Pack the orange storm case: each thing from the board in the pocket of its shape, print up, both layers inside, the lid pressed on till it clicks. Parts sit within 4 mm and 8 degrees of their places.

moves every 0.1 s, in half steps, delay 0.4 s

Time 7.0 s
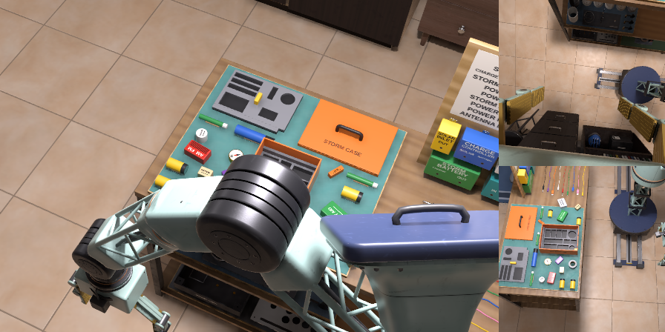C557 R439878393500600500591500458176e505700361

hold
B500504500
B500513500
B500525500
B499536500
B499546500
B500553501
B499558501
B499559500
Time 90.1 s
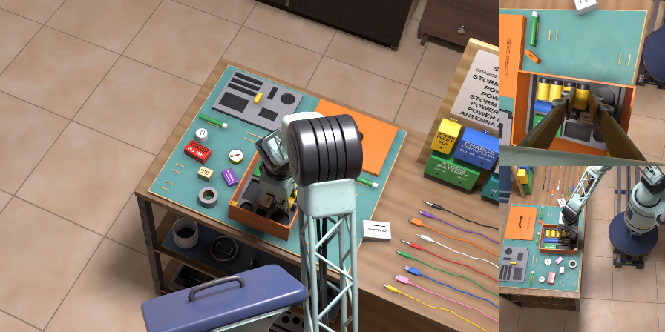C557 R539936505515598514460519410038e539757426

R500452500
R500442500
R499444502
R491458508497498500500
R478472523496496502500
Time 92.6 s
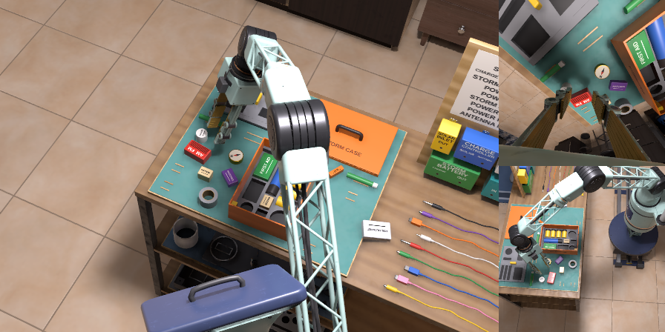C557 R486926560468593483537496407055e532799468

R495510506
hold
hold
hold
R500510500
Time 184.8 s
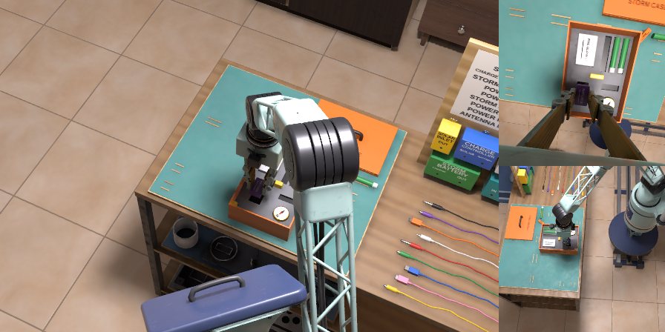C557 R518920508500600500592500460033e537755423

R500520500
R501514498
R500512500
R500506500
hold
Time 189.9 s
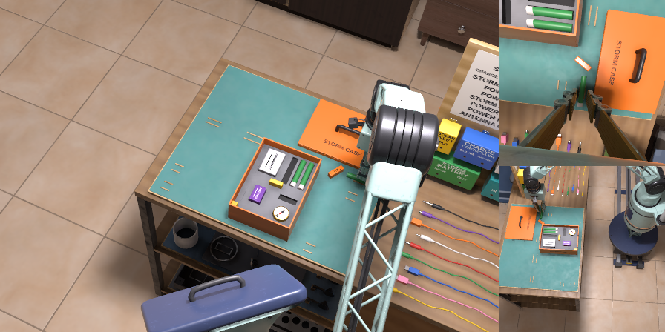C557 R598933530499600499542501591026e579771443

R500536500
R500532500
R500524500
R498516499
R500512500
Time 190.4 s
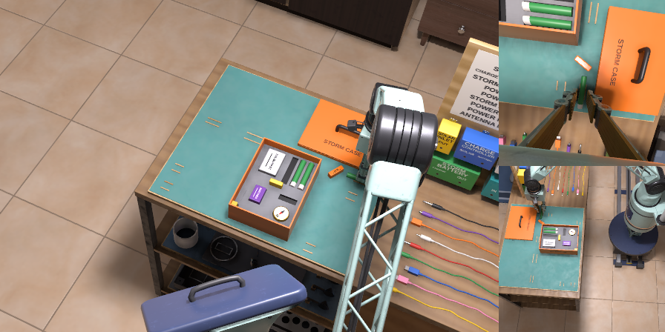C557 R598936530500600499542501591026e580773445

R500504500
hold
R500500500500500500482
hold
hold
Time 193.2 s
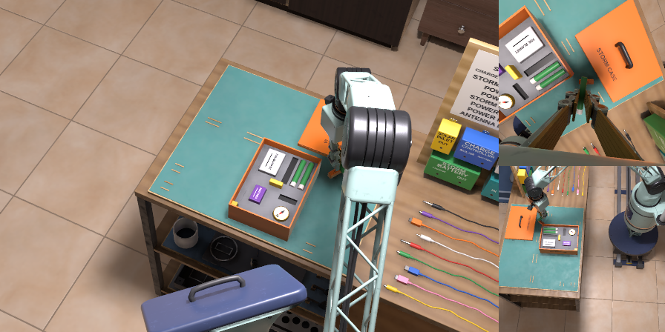C557 R576921530505600498591496540015e564765438

R450492500503536497500
R452492502503536497500
R450494500501536498500
R450498500500536497500
R450502500501534496500
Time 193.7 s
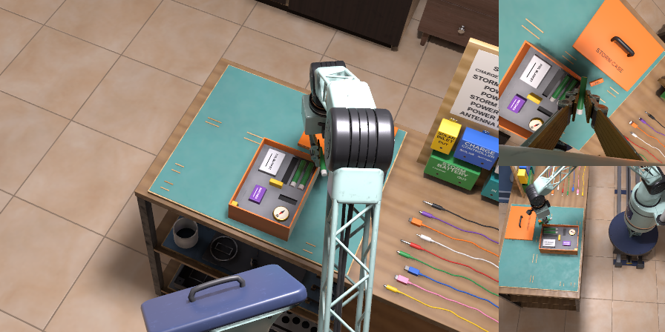C557 R562918530508600496600492506015e556764437

R453508500503530497500
R459512499503520500500
R469516500502510501500
R482516500
R492514501
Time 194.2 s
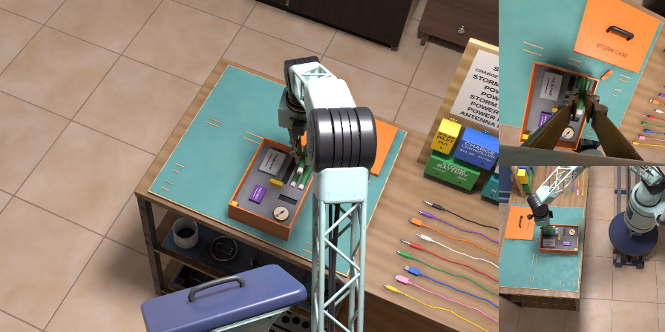C557 R549916530511599495595488471015e547765438

R497508500
R500504500
hold
R501500498500502500500
hold
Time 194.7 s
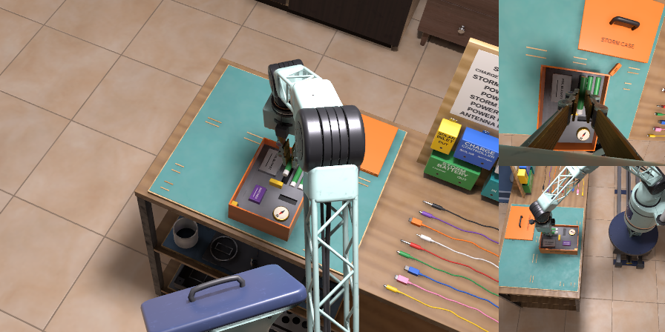C557 R541920530511599495591488461015e543767440

R500500500
hold
hold
R500508500
R500516500
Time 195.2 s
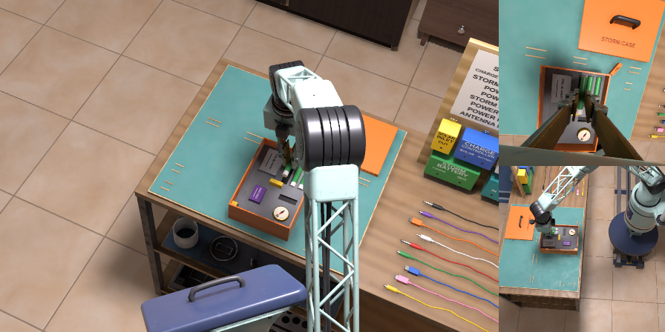C557 R541921530511599495591488461015e543767440

R500526500
R500530500
R500528500
R500520500
R500512500
R500508500
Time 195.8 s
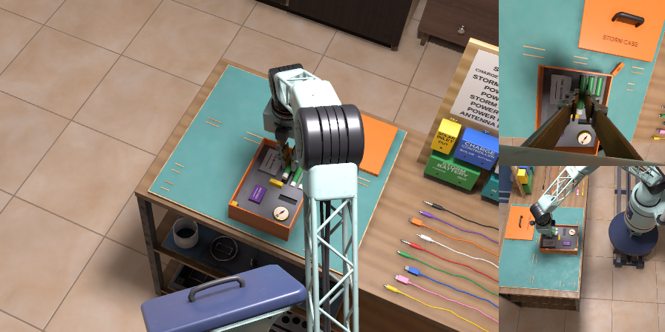C557 R541925530511599494591488461015e543768442

hold
hold
hold
R500500500500500500510
R500500500500500500505
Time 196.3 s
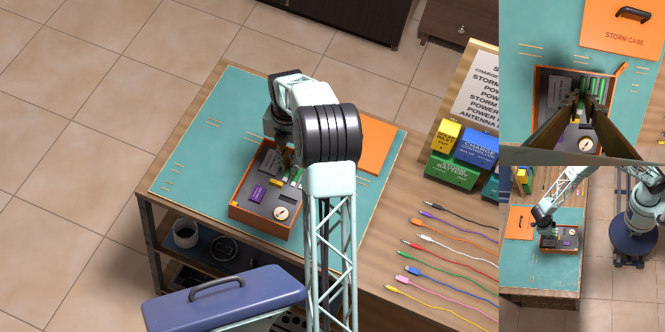C557 R541930530511599495591488461015e543770444

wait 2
R500496500
R500486500
R502472501
R502458501
R514456502500504500500
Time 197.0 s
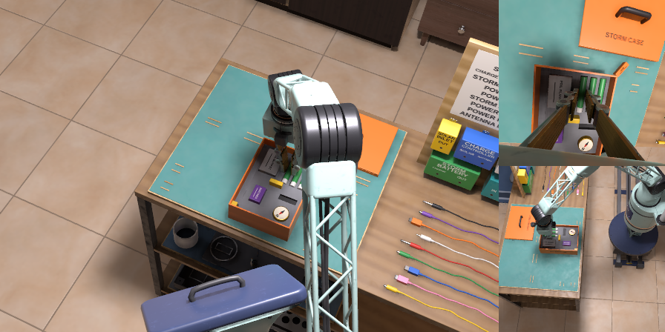C557 R541930530511599495591488461020e543770444

R533462504502512501500
R555472509503522503509
R572476513503528505500
R585488516503532505516
R591502516506534505500
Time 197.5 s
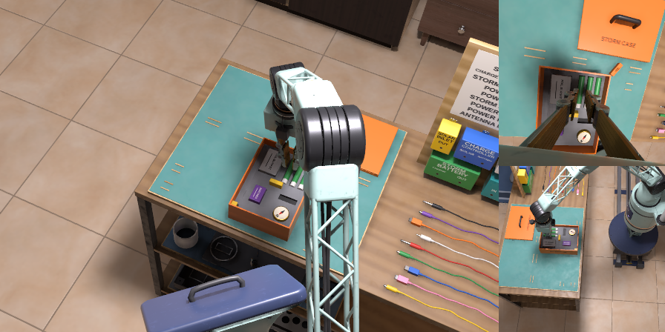C557 R542921530511599495591488460020e544767440

R584516515506534505500
R575528513505532504500
R561542512503528503500
R543550507503526503500
R527550505504520501500
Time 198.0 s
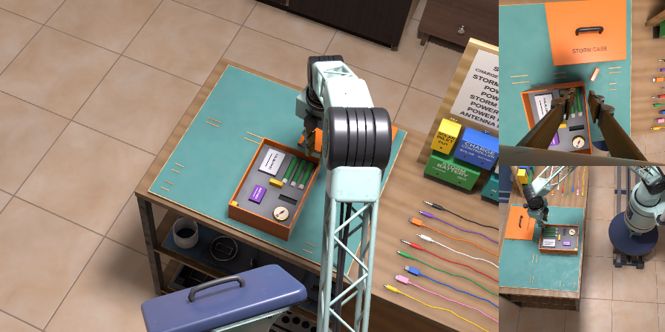C557 R563916534505600497577494436036e557765439

R514542502503510500500
R506530499503504500500
R502522501
R500510500
hold
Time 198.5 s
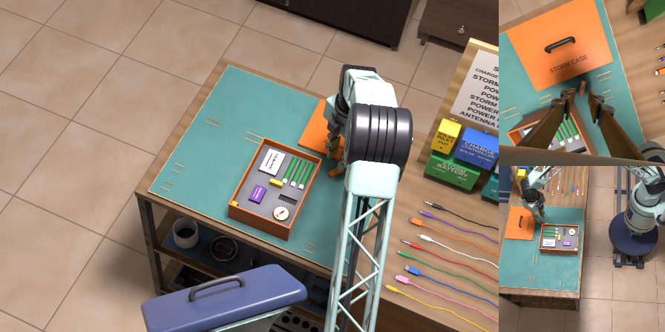C557 R578928537500600499558499418036e568771445

hold
hold
R498512499
R497524500
R499534502
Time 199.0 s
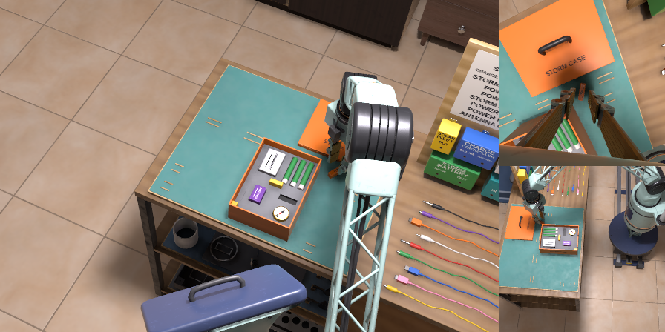C557 R578933537500600500556500417036e568773447

R500536500
R500530500
R500518500
hold
hold
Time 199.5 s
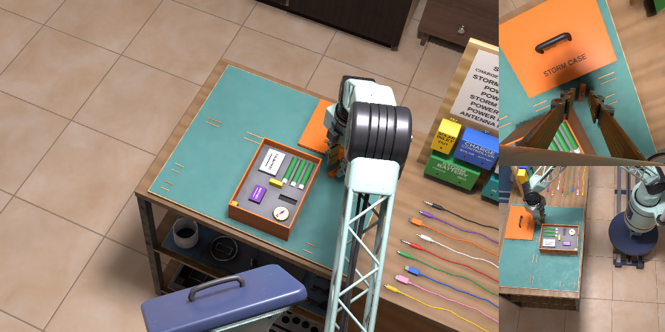C557 R578937537500600500556500417036e568775449

hold
R500500500500500500473
hold
hold
hold
hold
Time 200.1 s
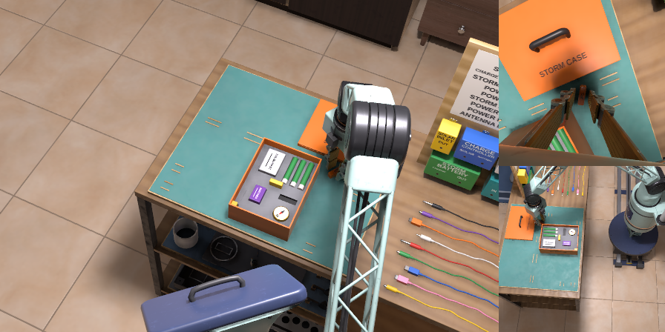C557 R578942537500600500556500417036e569777451

hold
hold
R500500500500500500493
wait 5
R500490500
R500476500
R498460499500508500500
R495448496500516500500
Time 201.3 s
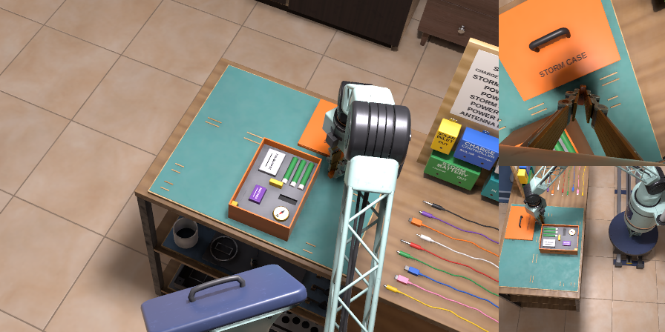C557 R578942537500600500556500417015e569777451

R488438490498524499500
R480434486498530499500
R474440478497534500500
R466446472499536502500
R459456465499534502500
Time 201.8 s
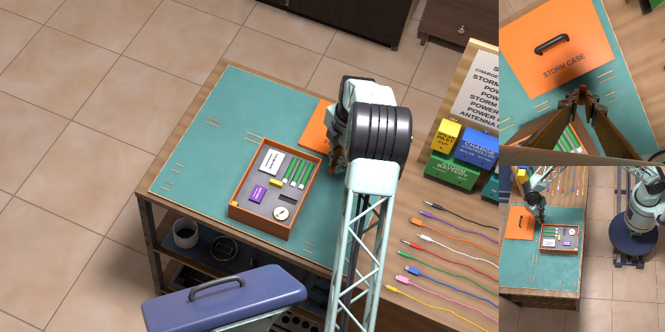C557 R578934536500600500551500414015e568773446

R451464459497534500500
R449474458497536500500
R446482455496536502500
R445490454497534503500
R445496454497534503500
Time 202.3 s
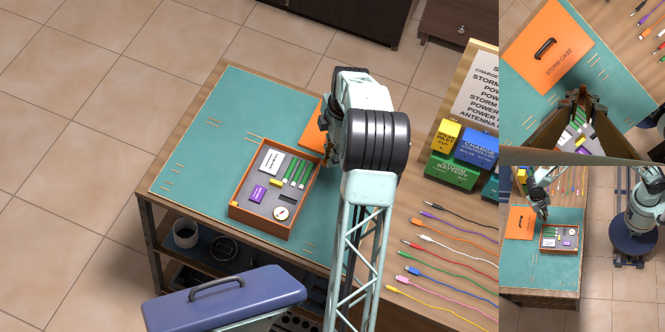C557 R569918529500600501521501402015e563762435

R445502454499534502500
R446510455499534502500
R449512458497530503500
R455516463497524503500
R466518472497516503500
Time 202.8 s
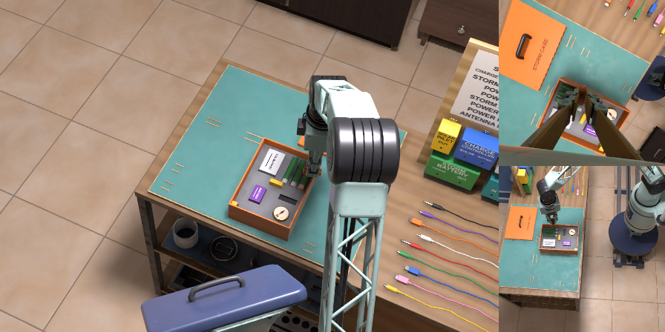C557 R555913517501600501486501401015e555755424

R475518480
R486514488499502502500
R492512494
R497508497
R500504500
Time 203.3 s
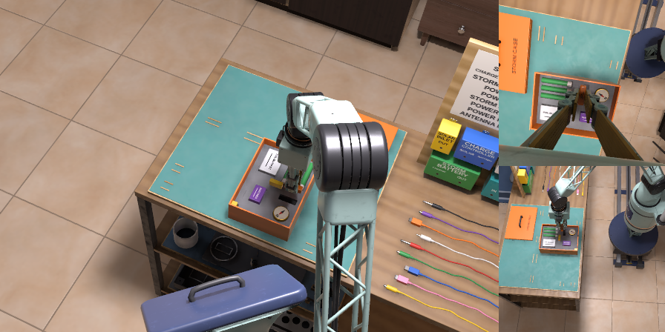C557 R542917506501600500461501408015e549752420

hold
hold
R500502500
hold
hold
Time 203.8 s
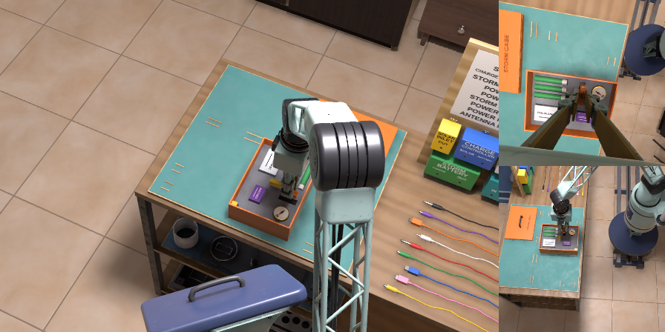C557 R539920505500600500460500408015e548753421

hold
R500510500
R500520500
R502530501
R500532500
R500528500
